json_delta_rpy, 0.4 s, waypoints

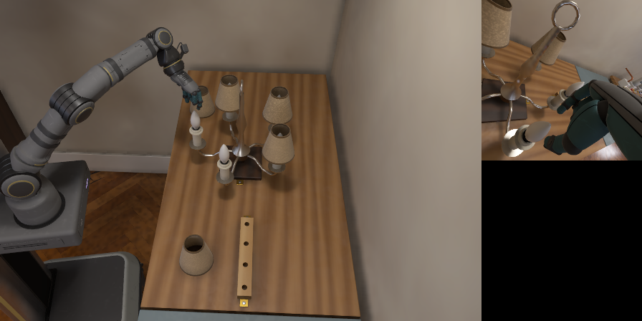R 552 213 278, 4 3 -100, 59 -81 0, 23, tips 8 13 104, 13 62 105, 5 37 56. Base. Camera 563 -802 1165, 9 65 -76, 99 -13 1

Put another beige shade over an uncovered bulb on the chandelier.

{"arm": {"position": {"x": -17.8, "y": 80.4, "z": 3.8}, "rotation": {"roll": 10.2, "pitch": -13.9, "yaw": 2.0}, "grip": 0.34, "thumb": {"thumb_x": 4.8, "thumb_y": -1.5, "thumb_z": 0.6}, "index": {"index_x": -0.4, "index_y": 4.1, "index_z": -0.1}, "middle": {"middle_x": 0.0, "middle_y": -1.0, "middle_z": 6.7}}, "base": {"forward": -0.1, "left": -0.1, "turn_left": 0.0}}
